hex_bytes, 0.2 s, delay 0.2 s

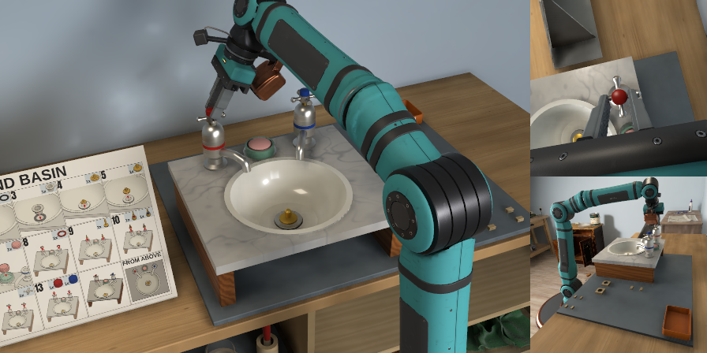R -124 659 1168, -45 89 -10, -33 -6 94, 27. Camera 924, -2 58 81, 100 3 0

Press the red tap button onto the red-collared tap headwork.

82580A7D98326777EDC1D
